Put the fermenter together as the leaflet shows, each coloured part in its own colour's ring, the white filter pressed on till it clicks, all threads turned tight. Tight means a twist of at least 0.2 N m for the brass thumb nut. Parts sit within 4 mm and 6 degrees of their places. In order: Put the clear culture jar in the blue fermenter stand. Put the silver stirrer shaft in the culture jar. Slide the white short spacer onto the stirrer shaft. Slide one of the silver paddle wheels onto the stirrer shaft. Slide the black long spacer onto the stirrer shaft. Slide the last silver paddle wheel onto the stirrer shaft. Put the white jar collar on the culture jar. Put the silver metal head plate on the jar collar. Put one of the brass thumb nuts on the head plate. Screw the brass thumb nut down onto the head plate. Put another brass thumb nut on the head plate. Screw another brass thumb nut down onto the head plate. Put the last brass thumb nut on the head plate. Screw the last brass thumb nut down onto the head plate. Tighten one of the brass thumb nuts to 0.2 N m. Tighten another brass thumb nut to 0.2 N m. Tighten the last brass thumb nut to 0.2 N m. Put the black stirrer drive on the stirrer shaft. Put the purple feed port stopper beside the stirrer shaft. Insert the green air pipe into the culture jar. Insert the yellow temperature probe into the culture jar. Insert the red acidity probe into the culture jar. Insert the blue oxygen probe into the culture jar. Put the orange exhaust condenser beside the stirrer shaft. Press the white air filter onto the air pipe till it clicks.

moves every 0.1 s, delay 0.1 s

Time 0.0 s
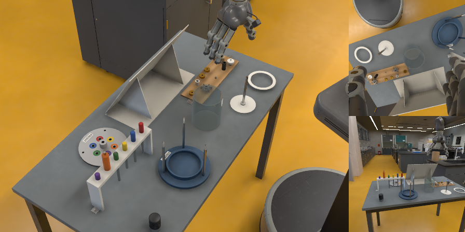C546 R548747580500600500420500440152t500408676i530590678m500590678r470590678e647670578

hold
B500500502
B500500508
B500500517
B500500525
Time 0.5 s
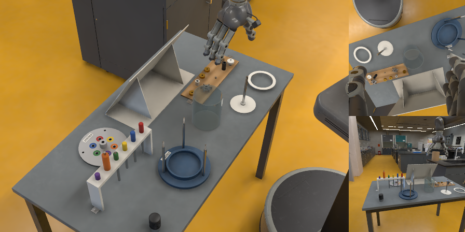C546 R548747578500600500421500439152t500408676i530590678m500590678r470590678e646670577

R500500499 B500500532
R500500499 B500500540
B500500547
B500500553
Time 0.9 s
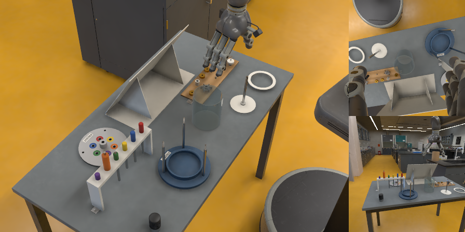C546 R546747563500600500428500431152t500408676i530590678m500590678r470590678e644670574

B500500559
B500500565
R500500499 B500500569
B500500573
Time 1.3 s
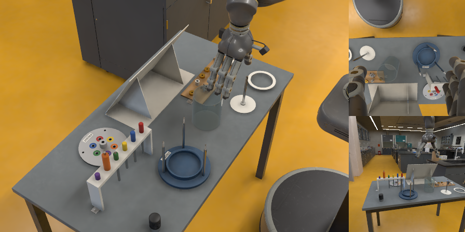C546 R546747538500600500442500419152t500408676i530590678m500590678r470590678e641670567

B500500576
R501499500 B500500579
B500500581
B500500581
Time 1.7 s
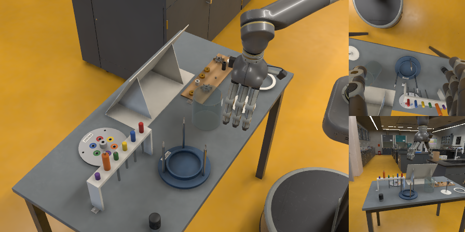C546 R554747506500600500463500407152t500408676i530590678m500590678r470590678e639670557

B500500581
B500500581
B500500580
B500500577
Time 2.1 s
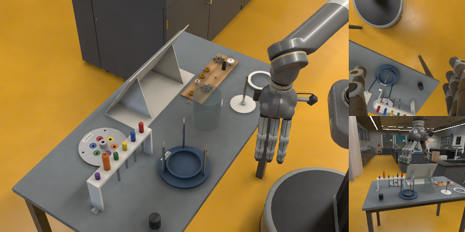C546 R570747475500600500487500401152t500408676i530590678m500590678r470590678e639670546

B500500573
B500500569
B500500564
B500500559
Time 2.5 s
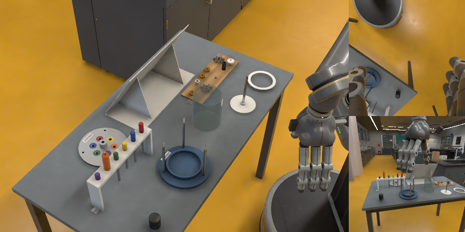C546 R590747453500600500509500400152t500408676i530590678m500590678r470590678e642670537

B500500554
R499500501 B500500547
B500500540
B500500533
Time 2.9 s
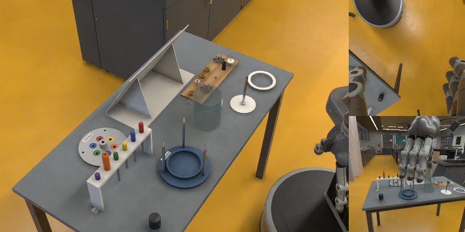C546 R606747439500600500525500403152t500408676i530590678m500590678r470590678e645670530

B500500525
B500500517
R499500501 B500500509
B503500502
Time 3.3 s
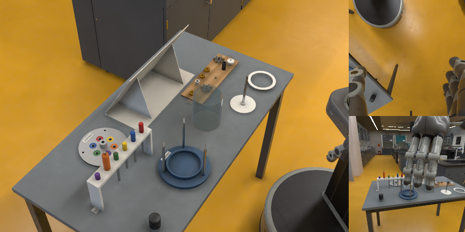C546 R614747434500600500532500405152t500408676i530590678m500590678r470590678e647670527

B512500499
B526500499
B539500500
B548500500
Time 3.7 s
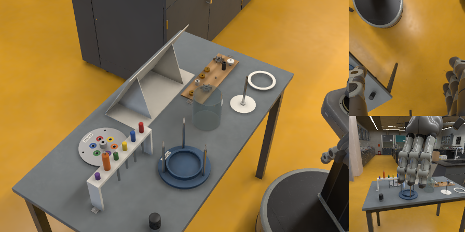C546 R607747432500600500532500405152t500408676i530590678m500590678r470590678e642670526

B555500500
B560500500
B561500499
B558500499
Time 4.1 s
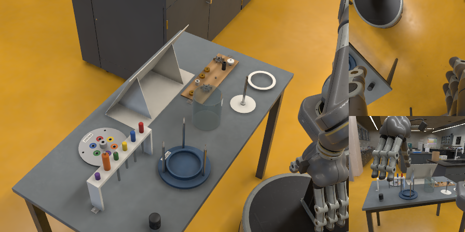C546 R583747424500600500532500405152t500408676i530590678m500590678r470590678e620670518

B552500500
B544500500
B534500500
B521500500
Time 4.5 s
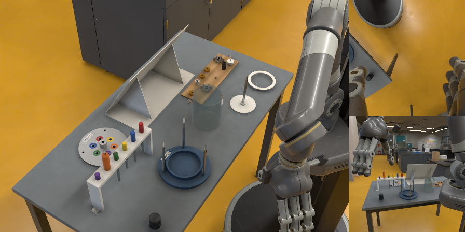C546 R562747417500600500532500405152t500408676i530590678m500590678r470590678e598670511

B508500499
B501500491
B499500478
R497500501 B500500463
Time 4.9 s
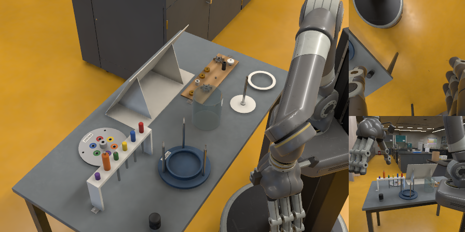C546 R558747417500600500530500405152t500408676i530590678m500590678r470590678e592670509

B500500450
B500500440
R500500501 B500500434
B500500429
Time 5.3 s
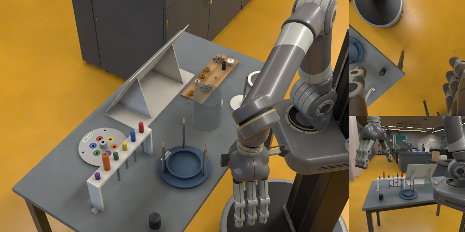C546 R539747430500600500514500401152t500408676i530590678m500590678r470590678e589670514

B500500428
B500500431
B500500437
B500500446
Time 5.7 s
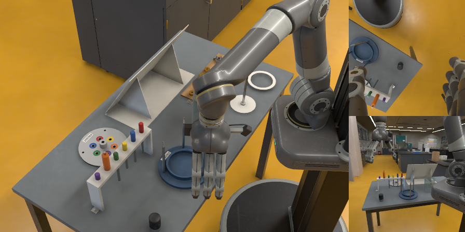C546 R519747452500600500493500400152t500408676i530590678m500590678r470590678e586670523

B500500457
B500500470
R501500499 B500500484
R501500498
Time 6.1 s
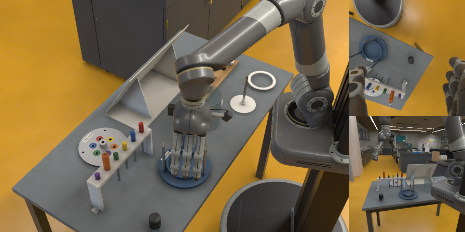C546 R509747465500600500481500402152t500408676i530590678m500590678r470590678e584670529

hold
hold
hold
R500506513500501500500t500505500i500495500m500495500r500495500
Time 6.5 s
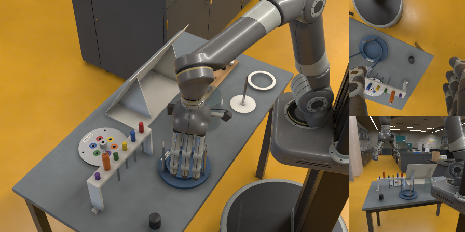C546 R510747465500600500481500402152t500408676i530590678m500590678r470590678e584670529

R501512528500502500500
R501517541500502500500i500496500m500496500r500496500
R502521548500503500500t500503500i500496500m500496500r500496500
R503524553500503500500t500501500i500499500m500499500r500499500
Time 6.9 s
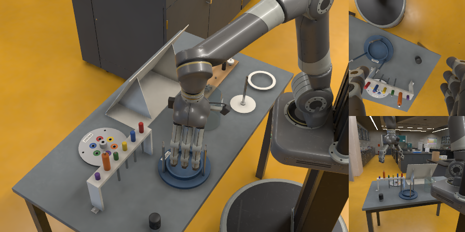C546 R510753478500600500478500402148t500413676i530585678m500585678r470585678e590669532

R504525556500503500500t500510503i500495501m500495501r500495501
R505526558500504500500t500501500i500499500m500499500r500499500
R505526557501504500500t500509502i500495501m500495501r500495501
R507526556501504500500t500498498i500501499m500501499r500501499
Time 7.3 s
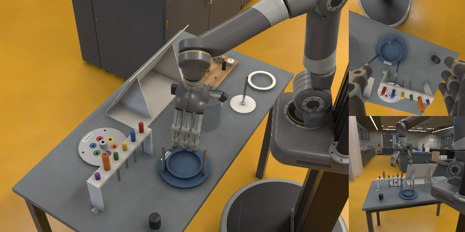C546 R512765503500600499473499404140t500418678i530581679m500581679r470581679e600667534

R508526557501504500500t500503500i500499500m500499500r500499500
R509525557501503500500t500496498i500502499m500502499r500502499
R509526556500503500500
R510526556500504500500
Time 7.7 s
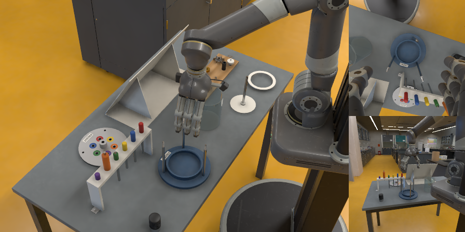C546 R515777528500600499468499405139t500418677i530581679m500581679r470581679e604666536

R511526555501504500500i500501500m500501500r500501500
R512526555501503500500
R513526555501503500500t500499500
R514525555501504500500
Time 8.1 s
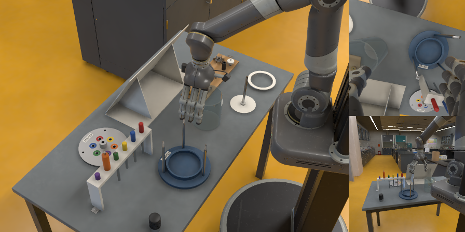C546 R520789553500600499463499407142t500417676i530582678m500582678r470582678e602666539

R515525554501504500500
R515524551501503500500
R515523547501503500500
R512518539
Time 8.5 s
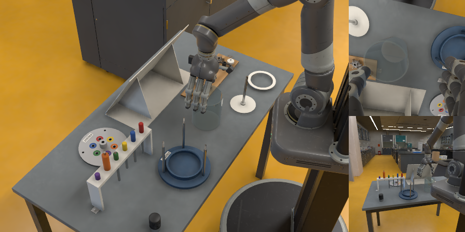C546 R526800576500600499458499409143t500415676i530582678m500582678r470582678e596667545

R509513528501502500500
R505507515
hold
hold
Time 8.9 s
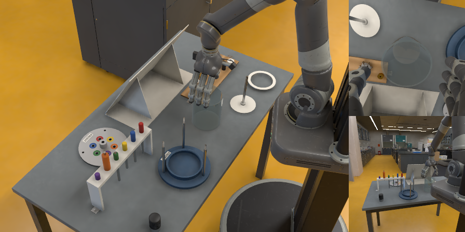C546 R530805587500600499456499410143t500415676i530582678m500582678r470582678e592669550

hold
R501504499
R502510498
R502517498
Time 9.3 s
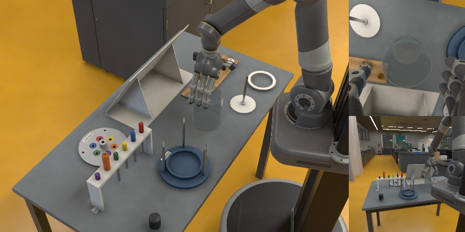C546 R530806586500600499456500410143t500415676i530582678m500582678r470582678e592669550

R500521500
R500520500
R500515500
R501508500
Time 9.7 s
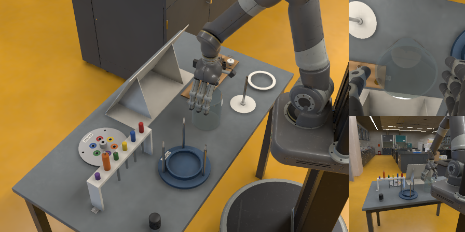C546 R530814586501600499456500410143t500415676i530582678m500582678r470582678e587670553

hold
hold
hold
Rt500506500i500496500m500496500r500496500
hold
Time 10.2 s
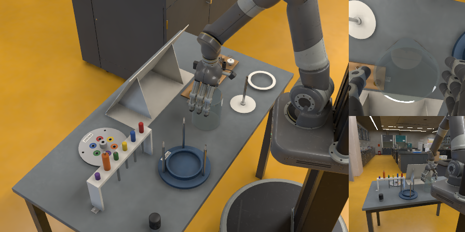C546 R531816586500600500456500410143t500416676i530582678m500582678r470582678e585671554

Ri500496500m500496500r500496500
Rt500502500i500496500m500496500r500496500
Ri500496500m500496500r500496500
Rt500502500i500496500m500496500r500496500
Rt500503500i500496500m500496500r500496500
Rt500503500i500496500m500496500r500496500
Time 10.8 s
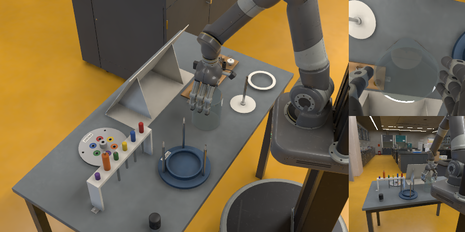C546 R531816586500600500456500410128t500422676i530574678m500574678r470574678e585671554

Rt500503500i500496500m500496500r500496500
Rt500503500i500496500m500496500r500496500
Rt500503500i500496500m500496500r500496500
Rt500503500i500496500m500496500r500496500
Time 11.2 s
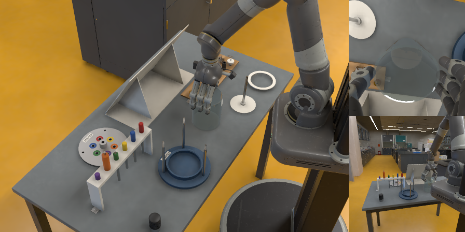C546 R531816586500600500456500410120t500426676i530569678m500569678r470569678e585671554

Rt500504500i500496500m500501500r500496500
Rt500499500i500496500r500496500
Ri500496500r500496500
Ri500495500r500495500
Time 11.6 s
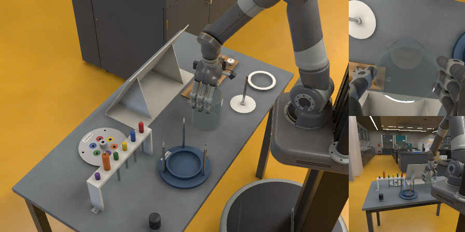C546 R531816586500600500456500410118t500428676i530565678m500570678r470565678e585671554

Ri500495500r500495500
Ri500495500r500495500
R500500500i500501500r500495500
Rt500507500i500499500m500498500r500499500
Rt500516501i500495500m500494501r500496500
Rt500523500i500490500m500490501r500491500
R500495500t500523500i500488500m500490501r500488500
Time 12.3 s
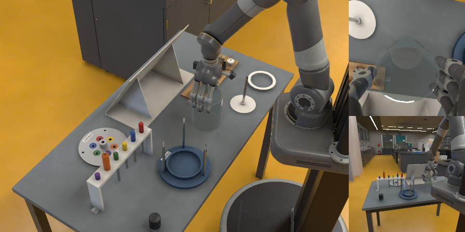C546 R531816586500600500456500410116t500429676i530561678m500568678r470560678e585671554

R500486500t500524500i500486500m500488501r500486500
R500475500t500523500
R500465500
R500455500
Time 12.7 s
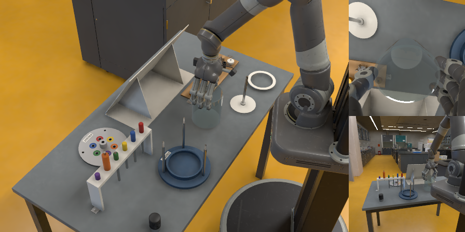C546 R531810586500600500456500410114t500431676i530561678m500568678r470560678e589669551

R500447500500500500500
R499443499
R498441496
R494444487
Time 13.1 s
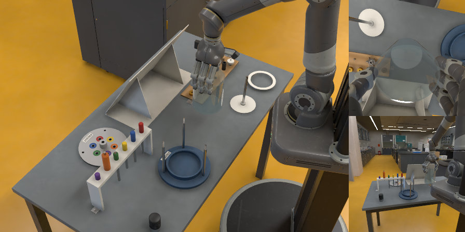C546 R530788586499600500456500410114t500431676i530561678m500568678r470560678e603666543

R490451473500499499500
R485462460500498499500
R481473451500498499500
R479484447500498499500
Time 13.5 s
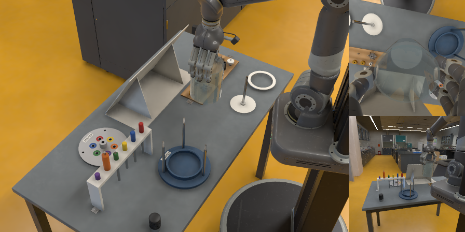C546 R526767575499600500457500410114t500430676i530561678m500568678r470560678e612666536

R478492445499498500500
R478496444499497500500
R479498444499497500500
R480499447499498500500
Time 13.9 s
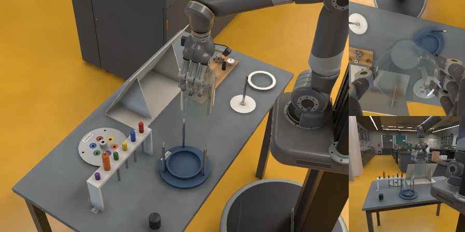C546 R517762551500600501460501408114t500431676i530561678m500568678r470560678e611666535

R481499451499498501500
R484501459499498501500
R489506470
R493507482499499500500
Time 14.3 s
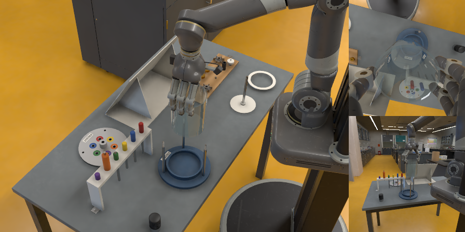C546 R509762529500600501463501407114t500431676i530561678m500568678r470560678e604666536

R497503493
R500500499
hold
hold
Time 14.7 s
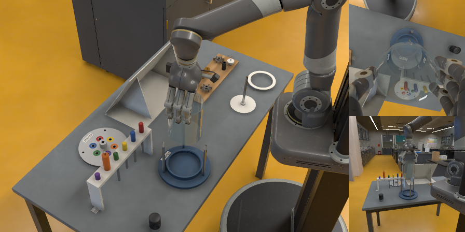C546 R507764524500600500464500407114t500431676i530561678m500568678r470560678e601666536

R500500501
R500502502499500501500
R500507501
R501512500
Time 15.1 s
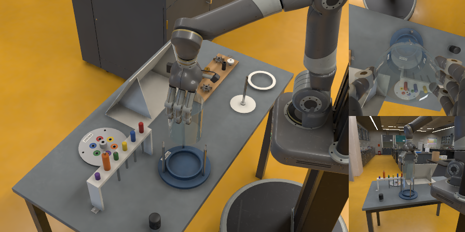C546 R507765525500600499464499407114t500431676i530561678m500568678r470560678e601666536

R500518500
R500523500
R500530500
R501537500
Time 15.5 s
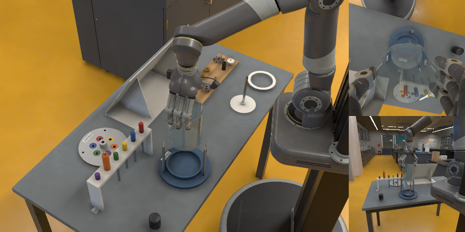C546 R507773525500600499464499407114t500431676i530561678m500568678r470560678e598667537

R500541500500500500500
R500542500
R500543500
R501541500e474508509
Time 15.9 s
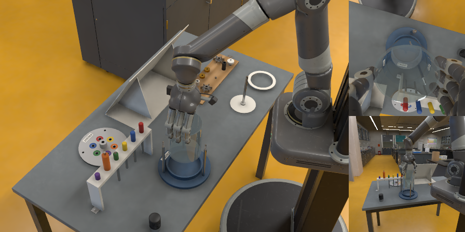C546 R507792525500600499464499407114t500431676i530561678m500568678r470560678e589669539

R501536500
R501529501
R500520500
R500513499
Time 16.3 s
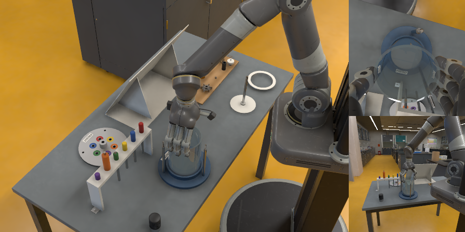C546 R507808525500600499464499407114t500430676i530561678m500568678r470560678e578672542

R500506500
hold
hold
hold
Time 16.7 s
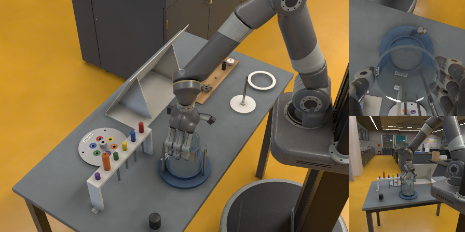C546 R507812525500600499464499407114t500431676i530561678m500568678r470560678e575673543

R501500500t500518501i500494500m500490501r500494500
Rt500506503i500510502m500498502r500505501
R500500500t500490503i500531498m500505502r500537496
Rt500477499i500547489m500517500r500554486
Rt500478498i500544483m500515500r500547483
Rt500487498m500512499r500524487
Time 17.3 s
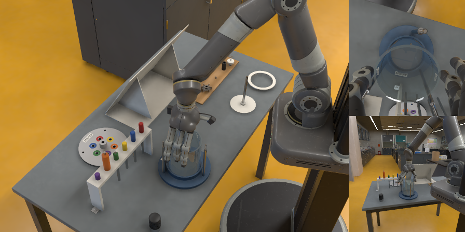C546 R507812525500600499464499407140t500416678i530600673m500580680r470604671e575673543

Ri500515490m500507499r500513490
Ri500510492r500509493
Rt500498499i500507494
R500492501t500508500m500492500
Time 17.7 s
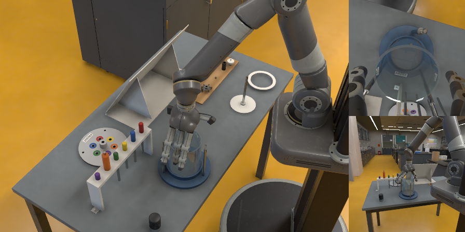C546 R507812525500600499464499407152t500408676i530622659m500590678r470624658e575673543

R500479503t500512500m500488500
R501467513500502500500t500511499m500490499
R503462528500504500500t500509499m500490499
R505465543500506500500t500507499m500489499
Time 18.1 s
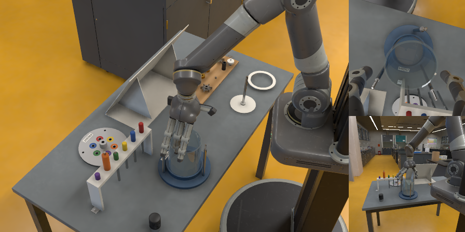C546 R507801529499600499462499408134t500420676i530624657m500578678r470625657e582671542

R507473555499508499500t500507500m500488500
R511483560499509499500t500506500m500488500
R515490561500510499500t500507500m500487500
R521494558500510500500t500508500m500488500
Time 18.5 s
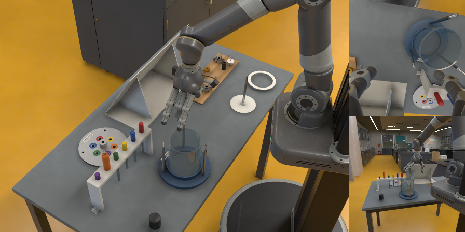C546 R511791553499600498451497413111t500428676i530625657m500563678r470625657e593668543

R525496555500510500500t500508500m500488500
R529497553501510500500t500509500m500488497
R531497550501510500500t500509500m500488492
R536497546500510499500t500510500m500487486
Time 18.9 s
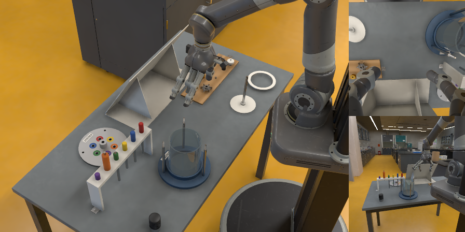C546 R523789577498600497438497421086t500437676i530625657m500547676r470625657e599667544

R540497542500509499500t500510500m500488486
R544497540500509500500t500510500m500489491
R549498537501510500500t500510496m500490496
R553502533501510499500t500512490
